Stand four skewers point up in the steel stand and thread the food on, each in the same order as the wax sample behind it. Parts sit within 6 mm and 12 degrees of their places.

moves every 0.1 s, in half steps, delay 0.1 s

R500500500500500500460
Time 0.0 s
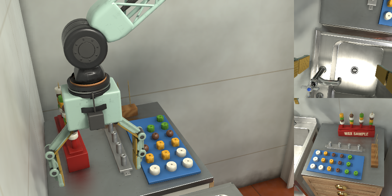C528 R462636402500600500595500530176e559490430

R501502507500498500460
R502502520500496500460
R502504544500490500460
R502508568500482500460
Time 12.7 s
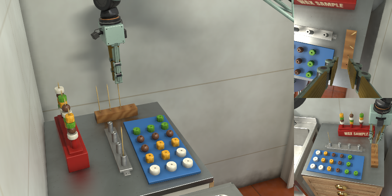C528 R457646575504600498466503594030e550514525

R493502519
hold
hold
hold
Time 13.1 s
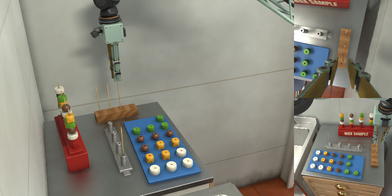C528 R456646580504600499466502594030e550518529

R501512499
R503526497500500500494
R504550499
R503568500
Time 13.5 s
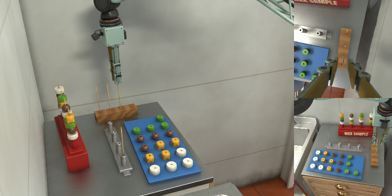C528 R457650579503600499466502594030e549518529

R504580499
R503574500
R503552500
R500532500
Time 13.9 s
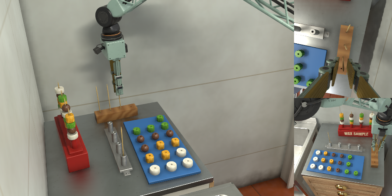C528 R457665579504600499466502594024e546525531

R500514500
hold
hold
R500500500501500501476
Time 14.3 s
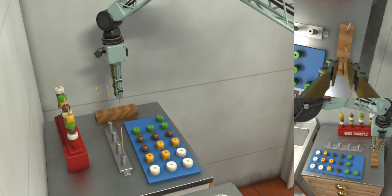C528 R457668579503600499466502594024e545526531

hold
hold
hold
hold
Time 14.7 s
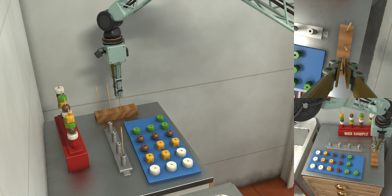C528 R457668579503600500466501594004e546526531

hold
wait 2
R500486500
R499470499
R499442499
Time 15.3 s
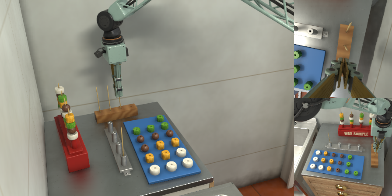C528 R457668579503600500466501594002e546525531

R497424494
R498420474
R500434449
R503464422
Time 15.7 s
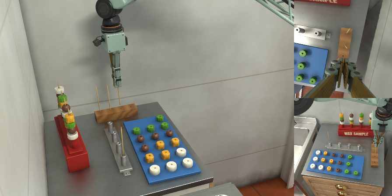C528 R457653577502600500466501594002e549517528

R505484404499502499500
R505496395
R506498393
R506500393497500500500
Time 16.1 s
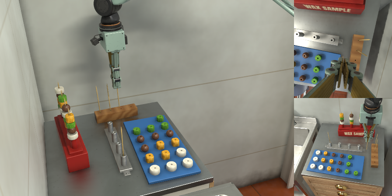C528 R458648559502600501467500594002e551507516

R506502393497502500500
R505500395
R504500394497502500500
R504500394497502500500
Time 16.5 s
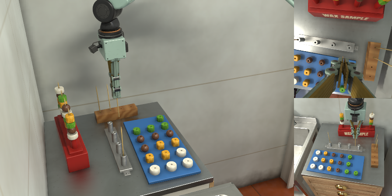C528 R460648536501600501468500595002e553500504

R507500394499502501500
R507500400
R505498410
R502500434
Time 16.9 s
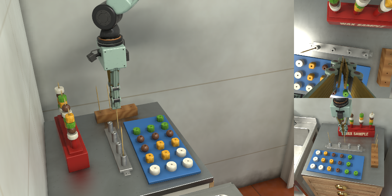C528 R461648514500600501469499595002e554494491

R501502459
R501500483
R500500497497502500500
hold
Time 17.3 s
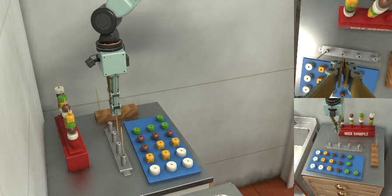C528 R462649504500600501469499595002e554493485

hold
R500512500
R500522500500500503500
R497532500
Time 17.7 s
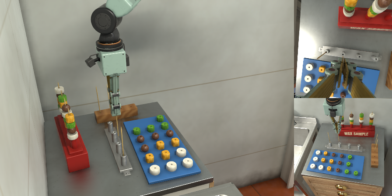C528 R462649504500600500470500595002e554493486

R500532500
R500532500
R500528500
R500526500
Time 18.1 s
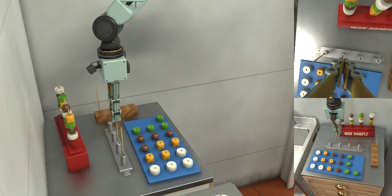C528 R461656504499600500470500595002e551496487

R500530500
R500540500
R500546500
R500538500
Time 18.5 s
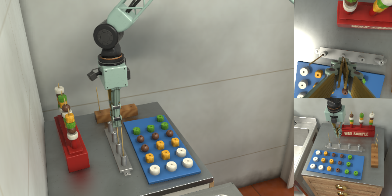C528 R461662504499600500470500595002e549499487

R500522500500500500520
R501508499
hold
hold
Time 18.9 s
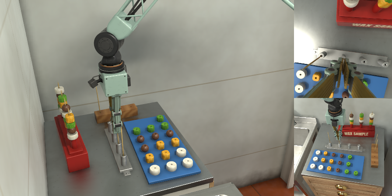C528 R461668504500600500470500595010e546503488

hold
hold
hold
hold
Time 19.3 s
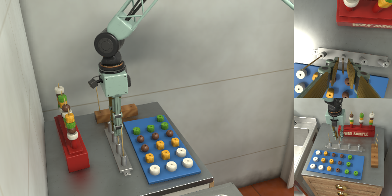C528 R462668504499600500470500595026e546503488

R511490503
R525480510
R541462519
R547452531
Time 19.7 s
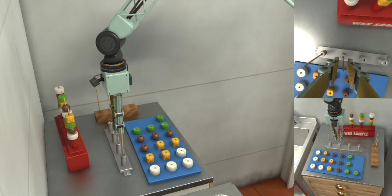C528 R464666505499600500470500595026e548500488

R526454552499498499500
R495462578
R471472596499498496500
R463472603500498494500
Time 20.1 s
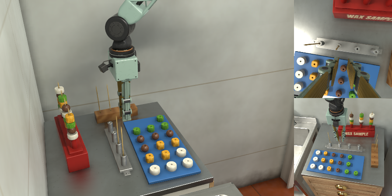C528 R469657515498600500469500595026e555494494

R459472604500496494500
R458474605
R459476607501498499500
R458476605503498500504
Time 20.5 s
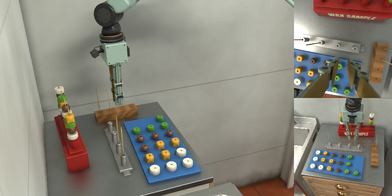C528 R460651537502600498467503594026e552502505

R456484607503498500500
R458488608503498500500
R458494605
R461500597
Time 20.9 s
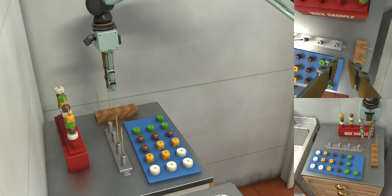C528 R452646559504600498465503594030e547514517

R471502572
R481504547
R490502522
hold
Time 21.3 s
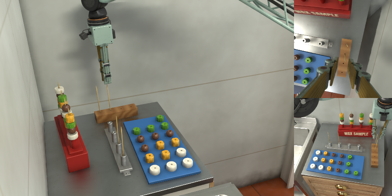C528 R445646574504600498466504594030e543526526

hold
hold
R500510500
R501526499500500500494
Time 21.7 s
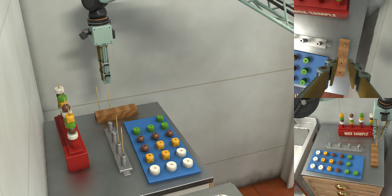C528 R445646575503600499465502594030e543526526

R503550500
R503570500499500501500
R503578500
R503572500
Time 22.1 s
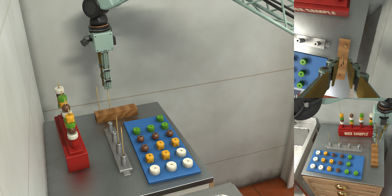C528 R445656575503600498465503594024e542529527

R501552499
R501532499
R501514499
hold
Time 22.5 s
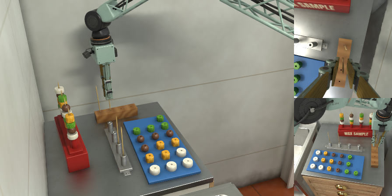C528 R446668575503600498465503594024e540534529

hold
R500500500501500501476
R500500500
R500500500500500500500
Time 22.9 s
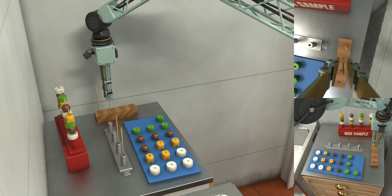C528 R446668575502600499465502594024e540534529

hold
hold
hold
R500500500
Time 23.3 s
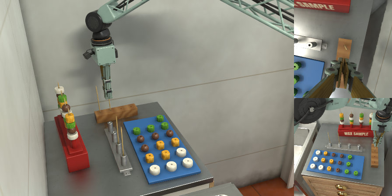C528 R446668575502600499465502594003e540534529

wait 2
R500486500
R500470500
R499440499
R497424494
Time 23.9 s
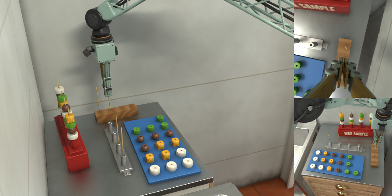C528 R446664575502600499465502594002e540532528

R503420476
R508434452500502500500
R512462424
R515482403501502499500
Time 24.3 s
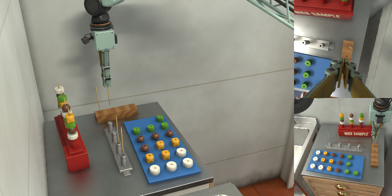C528 R447649568501600499466501594002e545522524

R518498395
R520498393499502499500
R520498396497504500500
R518500398
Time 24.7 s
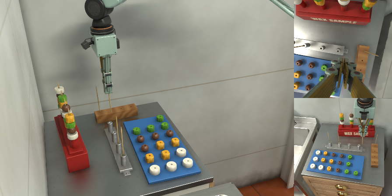C528 R451648546500600501468499595002e548509511

R518500400497502500500
R516500410
R512500435499502499500
R506500459
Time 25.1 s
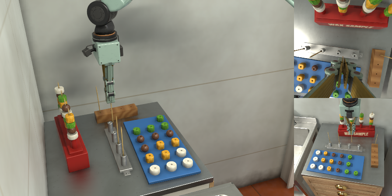C528 R455648526499600501469499595002e551501499

R502502482
R500500494497500500500
hold
hold
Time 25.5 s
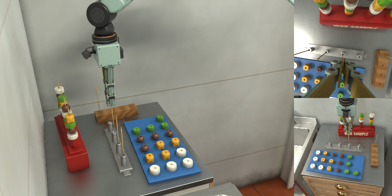C528 R455648523500600500470500595002e551499496

R500512500
R499524501
R499534501
R499532501500500503500
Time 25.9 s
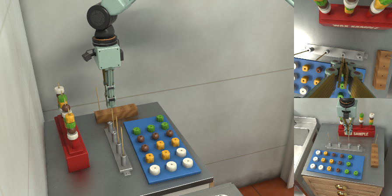C528 R455652523500600500470500595002e550501497

R500528500500500503500
R501526501
R500528500
R500532500
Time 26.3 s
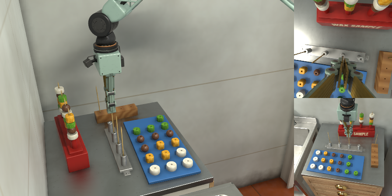C528 R455658523499600500470500595002e548503498

R500540500
R500544500
R500538500
R500524500500500500520
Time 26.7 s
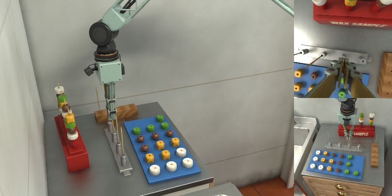C528 R455666523499600500470500595002e545507499

R500508500
hold
hold
hold
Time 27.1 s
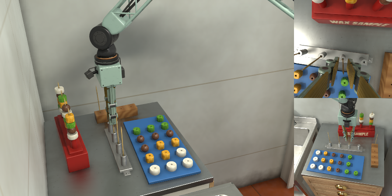C528 R455668523499600500470500595026e544509499

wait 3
R511492503
R524482508
R539464516
R546454524
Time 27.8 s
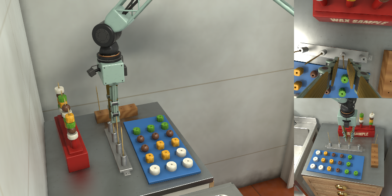C528 R458665524499600500470500595026e546507499

R523452541499498499500
R491456556
R459462572497496494500
R448462579
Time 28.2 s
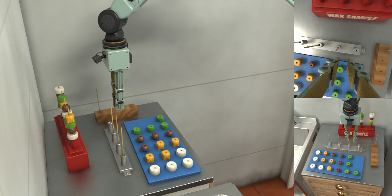C528 R461656534499600499469500595026e552500503

R439464585499496496500
R439470587500496497504
R437478589
R437486589501500499500
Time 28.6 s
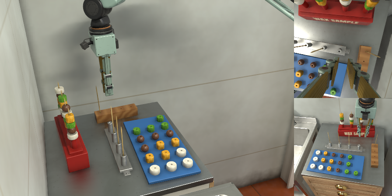C528 R448648551502600498466503594029e546511512

R439494587
R442500579
R457502560
R471504540
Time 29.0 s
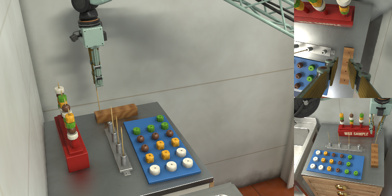C528 R436646568504600497466504594030e538531522

R484504518
R494502505
hold
hold
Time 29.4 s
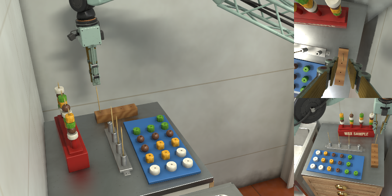C528 R434646571503600498466503594030e536538525

R500512500501498501500
R499526499501498501494
R499550499
R501570499
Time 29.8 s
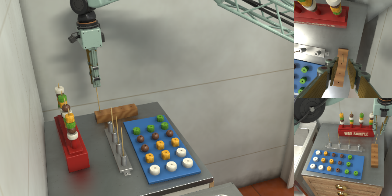C528 R434650571503600498465502594024e536537525

R501580499
R501572499
R501550499
R501532499
